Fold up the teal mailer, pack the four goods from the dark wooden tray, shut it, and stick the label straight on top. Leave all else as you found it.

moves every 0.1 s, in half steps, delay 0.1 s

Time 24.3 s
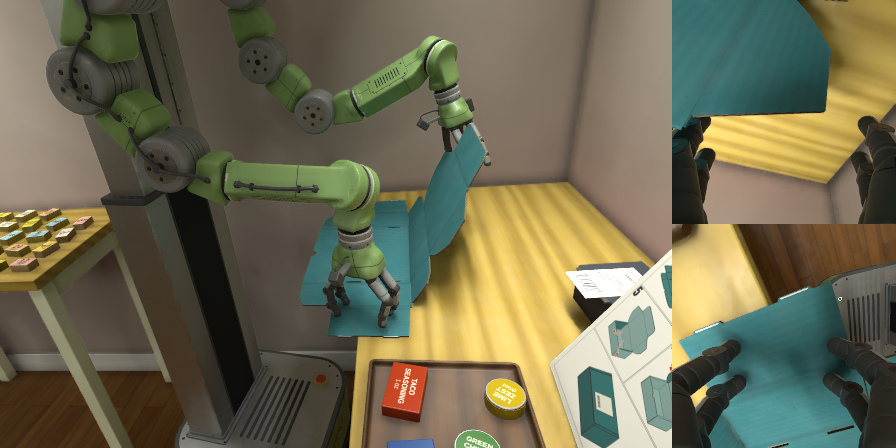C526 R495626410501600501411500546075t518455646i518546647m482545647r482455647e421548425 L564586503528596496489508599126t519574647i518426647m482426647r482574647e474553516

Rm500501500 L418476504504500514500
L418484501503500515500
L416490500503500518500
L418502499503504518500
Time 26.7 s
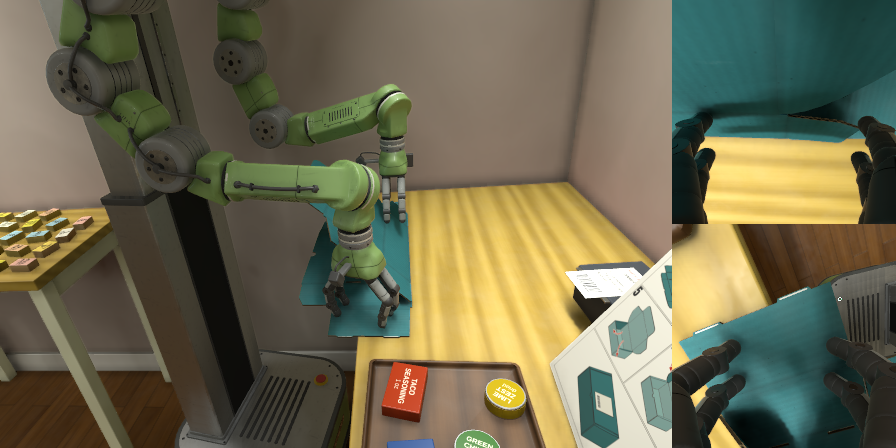C526 R495626410501600500411500546075t518455646i518545646m482546646r482454647e421548425 L522612497499600499513501599126t519574647i518429648m482426647r482574647e449559519

Rr500496500 L499452510501492498500i500501500
L503446513501490498500i500499500
Ri500497501 L507444514501488498500i500497499
L516438516501486498500i500496499
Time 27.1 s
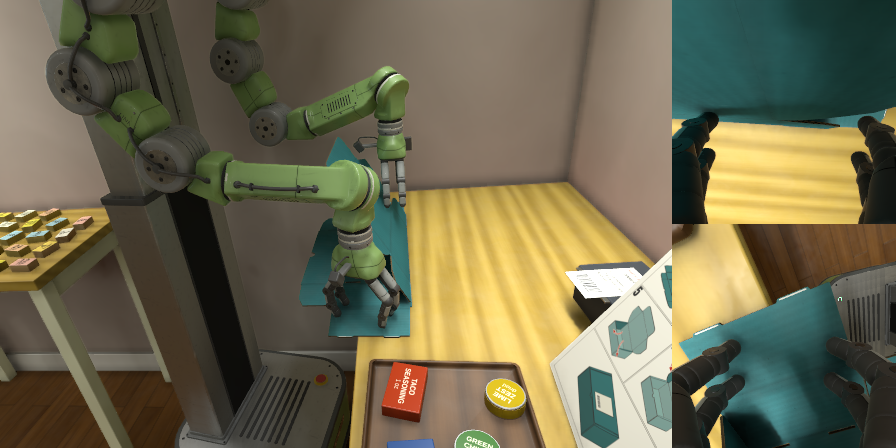C526 R495626410501600500411500546075t518455646i518545646m482546646r482454646e421548425 L522602500501600500507500600125t519574647i518432649m482426647r482574647e449558519

L523438516500486497500i500496499
L532450511498488499500i500496499
Rr500497501 L537466505500490500500i500497499
L541478501502492501500
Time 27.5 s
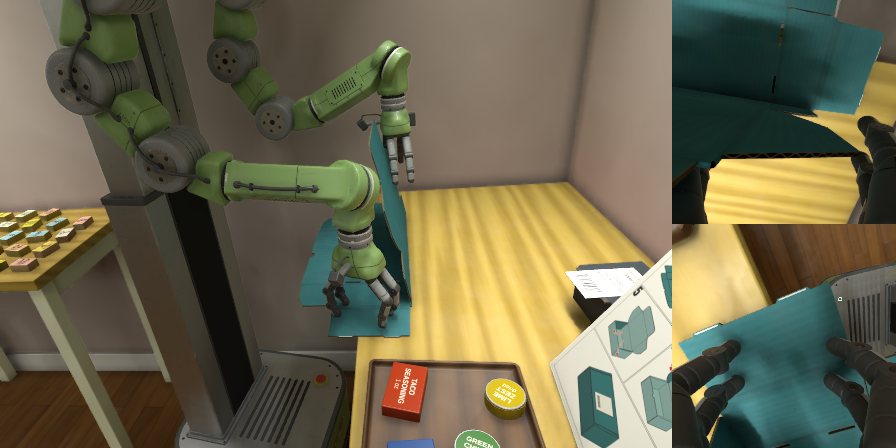C526 R495626410501600500411500546075t518455646i518545647m482546646r482454646e421548425 L527590503503600499497501600126t519574647i518427648m482426647r482574647e455554518

L543486499502494501500i500499499
L543490499500496503500
L543490499500494503500
Rr500498501 L544490498502494501500
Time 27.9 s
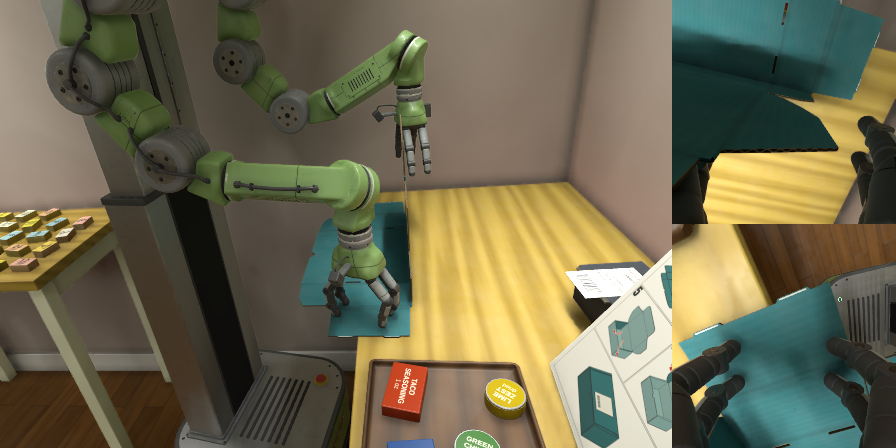C526 R495626410501600500411500546075t518455646i518545647m482546647r482454646e421548425 L536586504501600500492500600126t519574647i518426647m482426647r482574647e465551517

L538490498502494501500
L521494497
hold
Ri500497501m500500501
